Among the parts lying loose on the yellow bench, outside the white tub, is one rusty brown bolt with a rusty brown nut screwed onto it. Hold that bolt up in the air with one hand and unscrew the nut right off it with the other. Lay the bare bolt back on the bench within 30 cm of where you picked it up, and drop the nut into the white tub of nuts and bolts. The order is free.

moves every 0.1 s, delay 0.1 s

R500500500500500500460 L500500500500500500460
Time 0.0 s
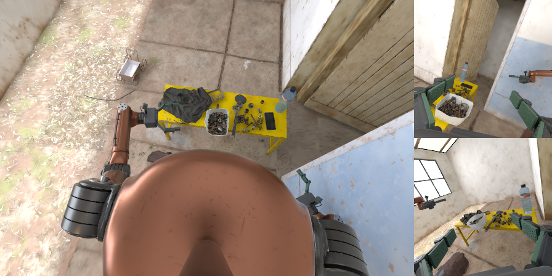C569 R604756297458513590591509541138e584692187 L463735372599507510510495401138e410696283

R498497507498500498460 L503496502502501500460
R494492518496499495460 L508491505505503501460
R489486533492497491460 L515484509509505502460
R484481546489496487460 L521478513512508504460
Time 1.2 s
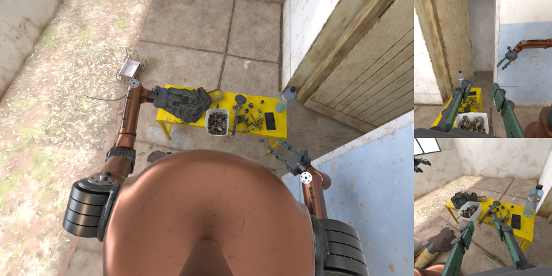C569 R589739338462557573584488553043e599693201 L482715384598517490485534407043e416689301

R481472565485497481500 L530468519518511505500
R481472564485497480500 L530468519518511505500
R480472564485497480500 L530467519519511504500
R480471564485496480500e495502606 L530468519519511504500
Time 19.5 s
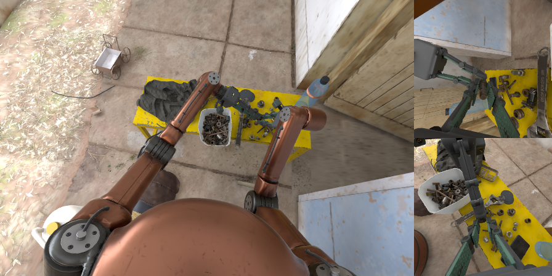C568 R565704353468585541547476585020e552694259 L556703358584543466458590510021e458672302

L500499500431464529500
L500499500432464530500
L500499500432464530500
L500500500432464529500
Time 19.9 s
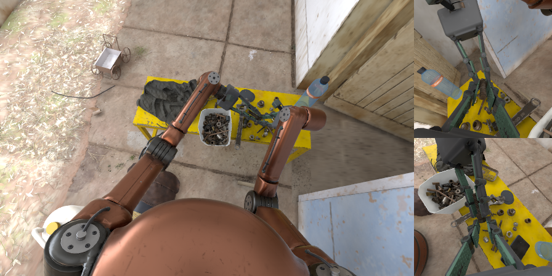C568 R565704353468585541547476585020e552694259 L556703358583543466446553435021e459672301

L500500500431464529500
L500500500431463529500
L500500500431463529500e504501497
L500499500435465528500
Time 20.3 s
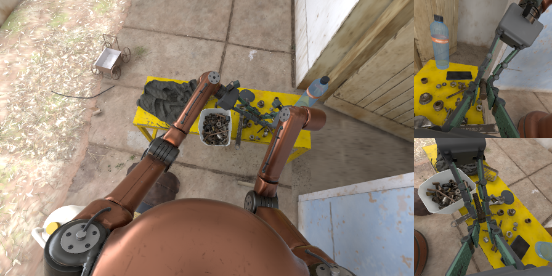C568 R565704353468585541547476585020e552694259 L556703358583543465473478406021e461673300

L500499500452474521500
hold
hold
R500499500500501500500 L500500500496498502500
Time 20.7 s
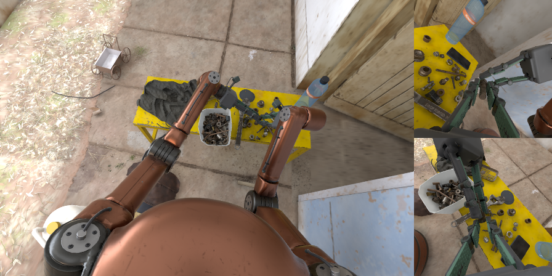C568 R565704353468585541547476585020e552694259 L556703358583543466499438421021e462673300

hold
hold
hold
L500500500501499500510
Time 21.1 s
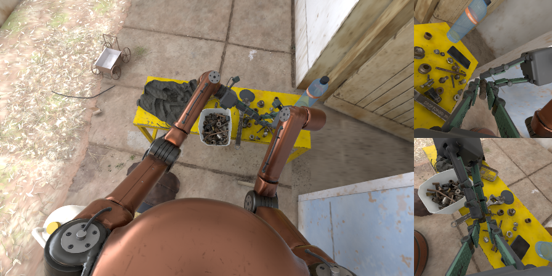C568 R565704353468585541547476585020e552694259 L556703358583543465500437422021e462672300

hold
hold
L500499499500500500500
L500499499503502499500
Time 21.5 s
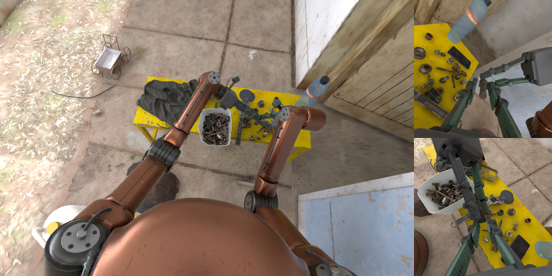C568 R565704353469585542548476585020e552694259 L556703358583543466501438422031e462673300

L500499499520511492500
L500499500540521483500
L500499500557529476500
L500500500565534472500
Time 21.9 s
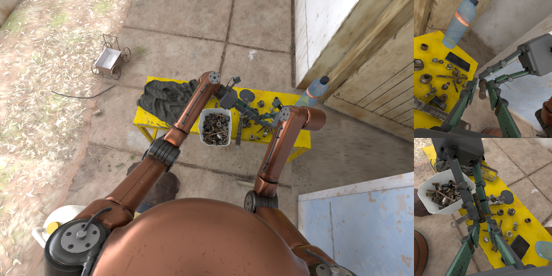C568 R565704353469585542548476585020e552694259 L556703358583544466481465408031e461673300

L500500499567535471500
L500500499568536471500
L500499500568536471500
L500499500569536471500
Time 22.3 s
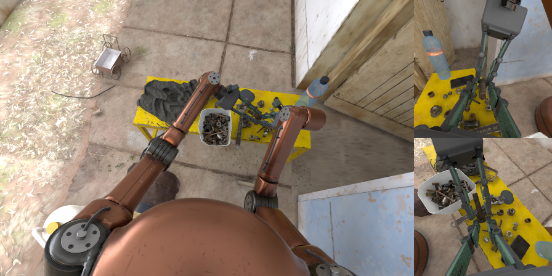C568 R565704353469585542548476585020e552694259 L556703358583543466448540424031e459673301

L500499500569536471500
L500500500569536471500
L500499500569536471500
L500500500569536471500
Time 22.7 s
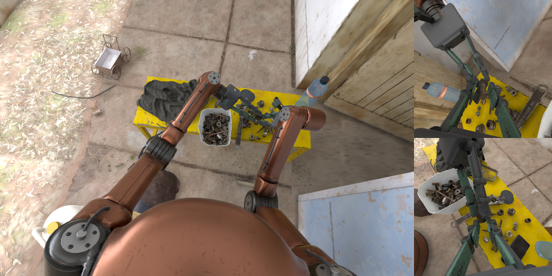C568 R565704353469585542548476585020e552694259 L556703358583543466452588494031e458672302

L500500499568536471500
L500500499568536471500
L500500499568536471500
L500500500569536471500
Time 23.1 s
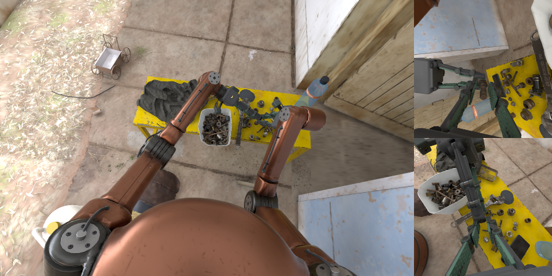C568 R565704353469585542548476585020e552694259 L556703358583543465490573568031e457671303

L500499500569536470500
L500499500569536470500
L500499499569536470500
L500499500569535471500
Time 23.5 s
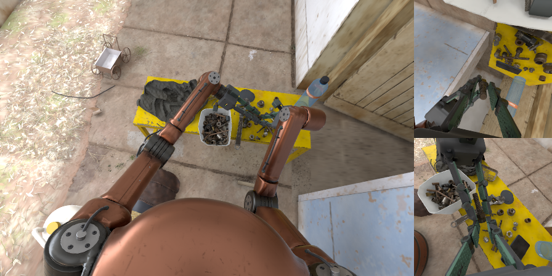C568 R565704353469585542548476585020e552694259 L556703358583543465536506593031e456671303

L500499500569535471500
L500500500569535471500
L500500500569536471500
L500500499565534472500
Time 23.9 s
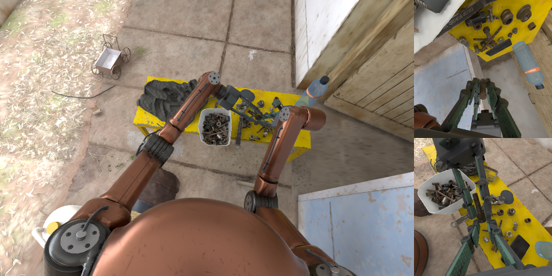C568 R565704353469585542548476585020e552694259 L556703358583543466555435552031e455671304

L500499499548525480500
L500499499529515488500
hold
L500500500
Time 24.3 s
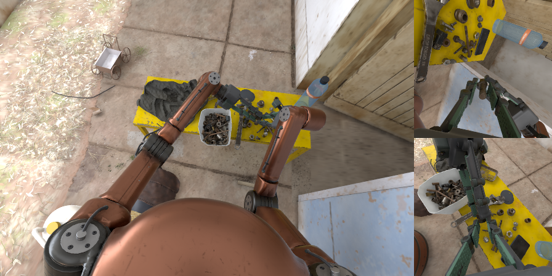C568 R565704353469585542548476585020e552694259 L556703358583543466548413507031e455671304

hold
hold
hold
L500499500500500500486
hold
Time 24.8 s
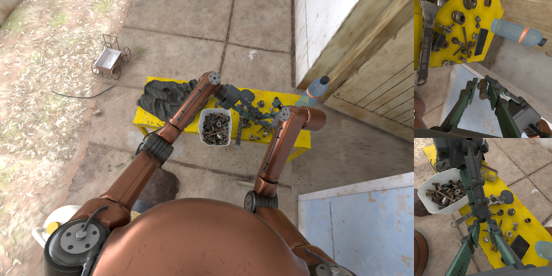C568 R565704353469585542548476585020e552694259 L556703358583543466548413506031e455670304

hold
hold
hold
hold
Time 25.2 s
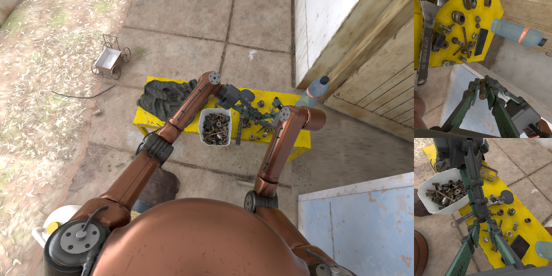C568 R565704353469585542548476585020e552694259 L556703358583544466548413506021e455670304

L500500499497498501500
L499500499480489508500
L499499499460479517500
L500499500443471524500
L500499500435467527500
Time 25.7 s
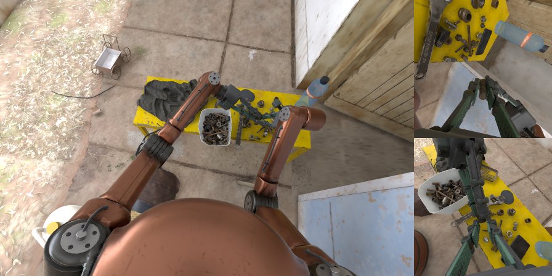C568 R565704353468585541547476585020e552694259 L556703358583543466554421531021e455671304

L500499500432465528500e500500500
L499499500432464529500
L499499500432464529500
L500499500432464529500
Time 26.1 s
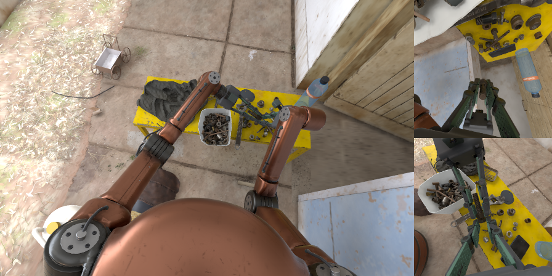C568 R565704353468585541547476585020e552694259 L556703358583543465546481587021e456671304

L500499500431464529500
L500500500431464529500
R500500499 L500500500431464529500
L500500500431464529500
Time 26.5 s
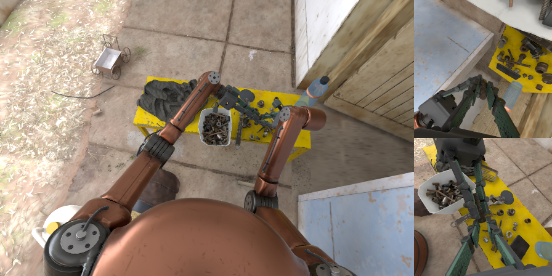C568 R565704353468585542547476585020e552694259 L556703358583543465506556583021e457671303

L500499500432464529500
L500499500432464530500
L499499500432464530500
L499499500431463530500
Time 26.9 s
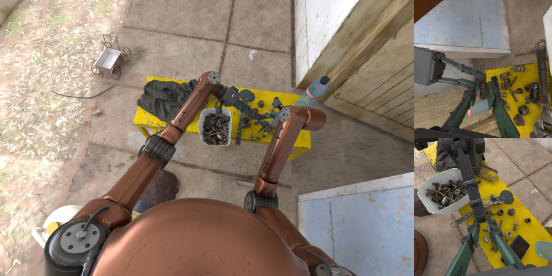C568 R565704353468585542548476585020e552694259 L556703358583543465462590520021e458671302

L499499500431463529500
L500500500431463529500
L500500500432464529500
L500499500432464529500
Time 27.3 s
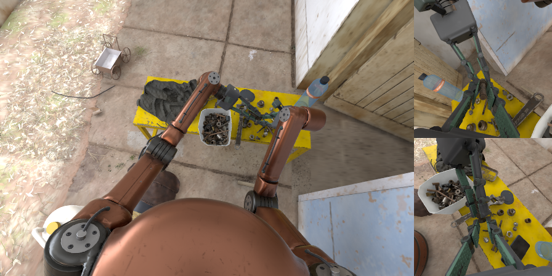C568 R565704353468585542547476585020e552694259 L556703358583543466445560442021e459672301

L500499500432464529500
L500499500431464529500e503502498
L500499500431463529500
L499500500435465528500
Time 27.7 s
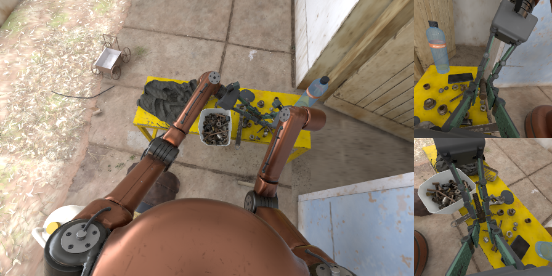C568 R565704353468585542547476585020e552695259 L556703358583543465467488406021e461673301

L499499500452474521500
hold
L500500500488493505500
hold
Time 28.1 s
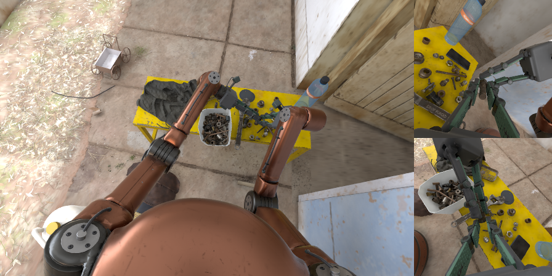C568 R565704353468585542547476585020e552694259 L556703358583543466499439421021e462673300

L500500500
hold
R500499500 L500499500500500500510
hold
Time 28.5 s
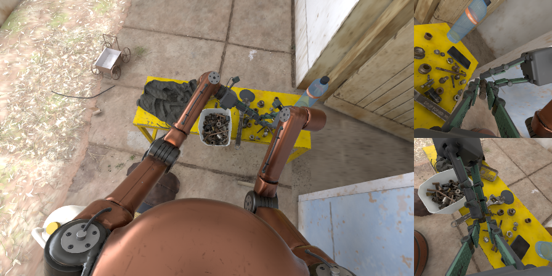C568 R565704353468585542547476585020e552694259 L556703358583543466500438422021e462673300

hold
hold
L499500500504501499500
L500500500520510492500
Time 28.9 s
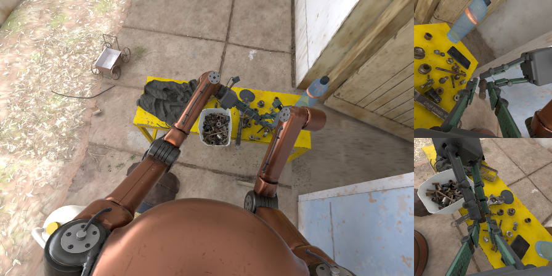C568 R565704353469585542548476585020e552694259 L556702358583543466500438422031e462673300

L500500500540521483500
L500499500556530476500
L500499500565534473500
L500499499568535471500
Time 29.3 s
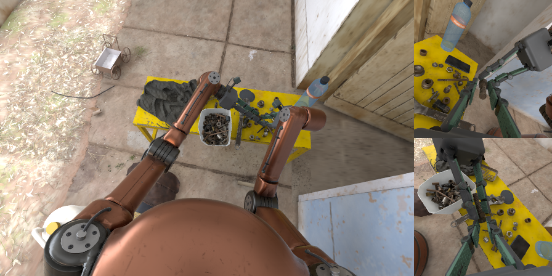C568 R565704353469585542548476585020e552694259 L556703358583543466475474407031e460672301

L500500499569535471500
L500500499568536471500
L500499500568536471500
L500499500569536471500
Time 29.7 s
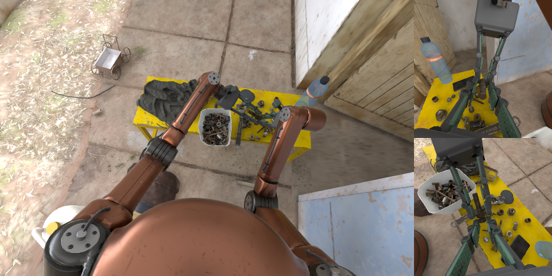C568 R565704353469585542548476585020e551694259 L556703358583543466447549431031e459672301

L500499500569536471500
L500500499569536471500
L500500499569536471500
L500499500569536471500
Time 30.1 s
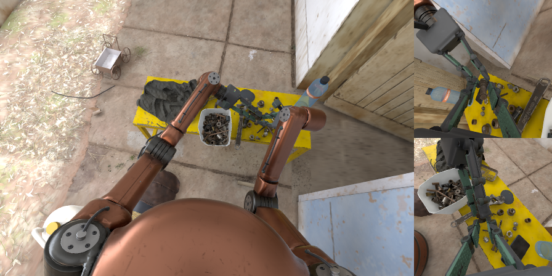C568 R565704353469585542548476585020e552694259 L556703358583543466455589505031e457672302

L500499500568536471500
L500500500568536471500
L500500499568536471500
L500500499569536471500
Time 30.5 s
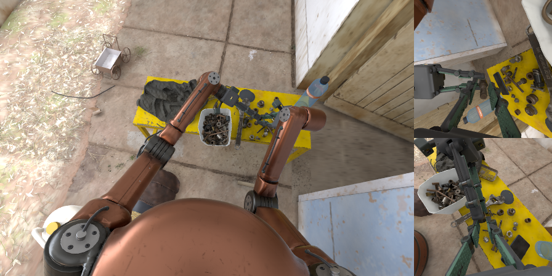C568 R565704353469585542548476585020e552694259 L556703358583543466496566575031e456671303

L500499499569536471500
L500499500569536471500
L500500500569536471500
L500500500569536470500
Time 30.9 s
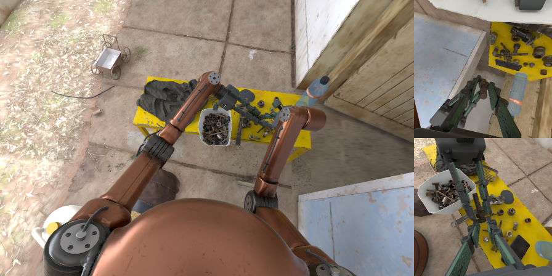C568 R565704353469585542548476585020e552694259 L556703358583543465540496591031e456671303

L500500500569536470500
L500499500569536470500
L500499500565534472500
L500499500549525480500
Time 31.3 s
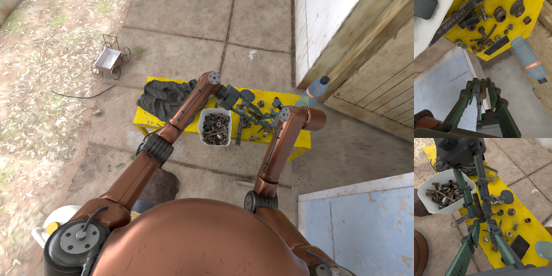C568 R565704353469585542548476585020e552694259 L556703358583543465555428543031e455670304

hold
L500500499512506495500
hold
hold
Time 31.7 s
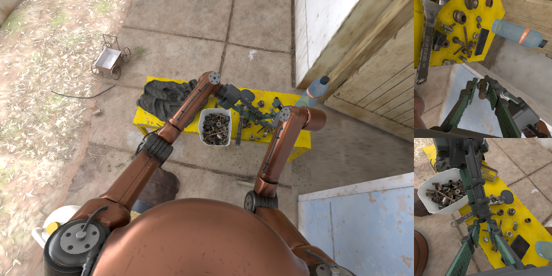C568 R565704353469585542548476585020e552694259 L556703358583544466548413506031e455670304

hold
L500499500500500500486
hold
hold
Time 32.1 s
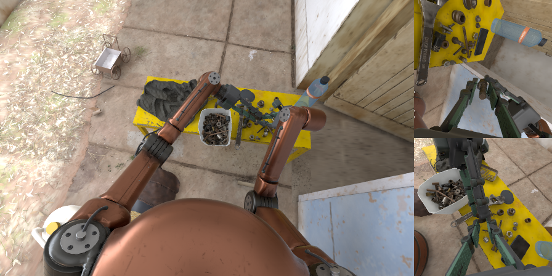C568 R565704353469585542548476585020e552694259 L556703358583543465548413506028e455670304

hold
hold
hold
L500499500497498501500
L500499500480489508500
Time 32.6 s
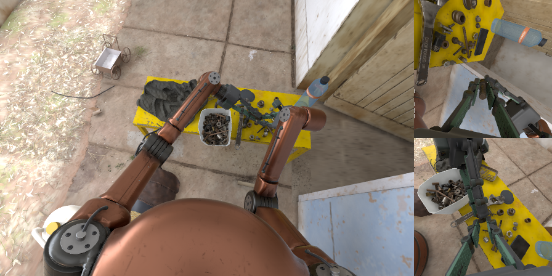C568 R565704353469585542548476585020e552694259 L556703358583543465548413506021e455670304

L500499500460479517500
L500499500444471524500
L500499500436466527500
L499499500433465528500e499500499
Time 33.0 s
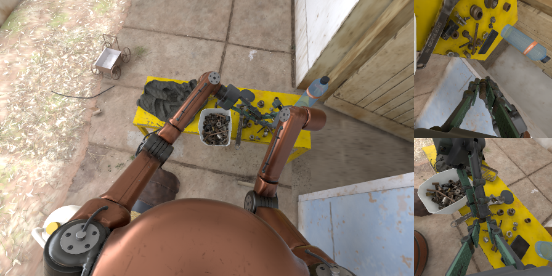C568 R565704353469585542547476585020e552694259 L556703358583543465556432548021e456670304

L499499500432464529500
L499499500431464529500
L500500500431464529500
L500500500431464529500
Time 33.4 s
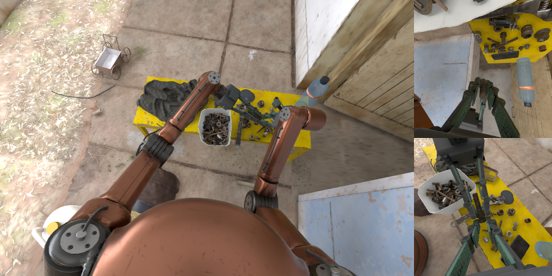C568 R565704353468585542547476585020e552694259 L556703358583543465538501592021e456671304

L500499500431464529500
L500499500432464529500
L500499500432464529500
L500499500432464529500
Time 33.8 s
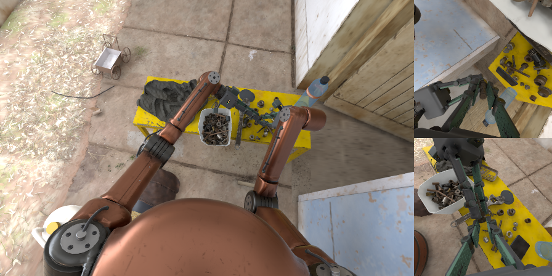C568 R565704353468585542547476585020e552694259 L556703358583543465494570572021e457671303

L500499500431464529500
L500499500431464529500
L500499500431464530500
L499500500431464530500
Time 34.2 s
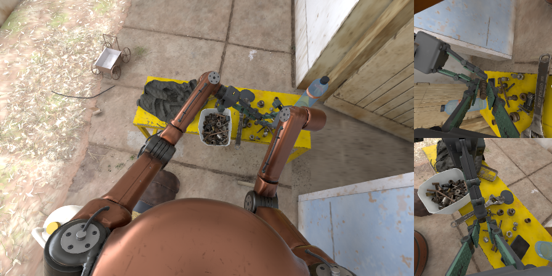C568 R565704353468585542547476585020e552694259 L556703358583543465454589500021e458672302

L500500500431463530500
L500500500432463529500
L500500500432463529500
L500499500432464529500
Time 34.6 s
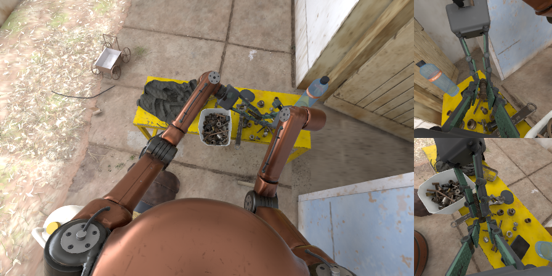C568 R565704353468585542547476585020e552694259 L556703358583543466447544428021e460672301

L500499500431464529500e503501498
L500499500431464529500
L500499500435465528500
L500499500452474521500
